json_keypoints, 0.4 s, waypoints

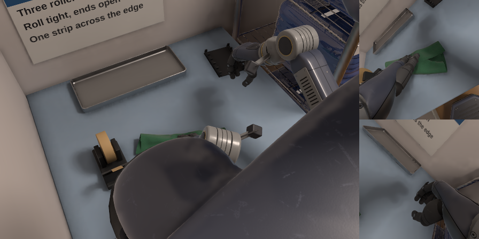R 513 -176 940, 8 2 -100, 98 20 8, 24, tips 15 27 124, 24 66 125, 6 66 125, -10 40 66, -22 39 59. L 345 31 863, -14 0 -99, -99 1 14, 31, tips 55 -104 75, 27 -143 97, 5 -155 99, -18 -145 98, -40 -123 85. Base. Camera -54 265 1643, 57 -25 -78, -44 -90 -3
{"right": {"points": [502.8, -178.7, 1059.4, 491.4, -180.8, 938.0, 534.0, -172.0, 941.7], "thumb": [14.9, 27.3, 124.4], "index": [24.0, 66.0, 125.0], "middle": [6.0, 66.0, 125.3], "ring": [-9.7, 40.3, 65.5], "little": [-21.5, 39.5, 59.4]}, "left": {"points": [362.3, 30.7, 982.0, 320.3, 31.5, 866.8, 370.3, 31.1, 859.6], "thumb": [55.4, -103.8, 74.7], "index": [26.6, -143.3, 96.6], "middle": [4.7, -155.5, 99.2], "ring": [-18.2, -144.7, 98.0], "little": [-39.8, -122.7, 85.4]}, "base": [0.0, 0.0, 0.000]}

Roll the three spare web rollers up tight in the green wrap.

{"right": {"points": [502.7, -178.3, 1058.7, 491.3, -180.4, 937.3, 534.0, -171.6, 941.0], "thumb": [14.9, 27.2, 123.8], "index": [24.0, 66.2, 125.1], "middle": [6.0, 66.0, 125.0], "ring": [-9.8, 40.3, 65.3], "little": [-20.9, 39.0, 59.3]}, "left": {"points": [351.2, 30.3, 1003.9, 309.8, 30.6, 888.7, 357.6, 30.1, 881.7], "thumb": [55.5, -103.7, 74.8], "index": [26.6, -143.8, 96.1], "middle": [4.6, -151.1, 104.5], "ring": [-16.8, -141.9, 100.8], "little": [-39.8, -122.6, 85.5]}, "base": [-0.5, -0.3, 0.000]}
